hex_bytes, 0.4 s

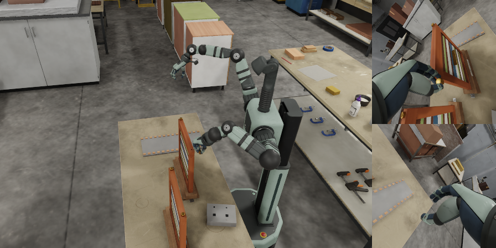R -35 945 1754, 0 100 0, -94 0 -35, 41, tips 12 12 104, 20 66 105, 5 66 105, -8 34 55. L 90 1036 1128, 0 100 0, 71 0 -71, 9, tips 12 -28 104, 20 -51 106, 5 -48 105, -8 -36 47. Base. Camera 1422, 1 61 79, 100 -2 0

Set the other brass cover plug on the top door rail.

7F58068068008008007E28008008008008008008008008008008008007965AE71E8047FB688FFF800800800800800800800800800800800800800800800
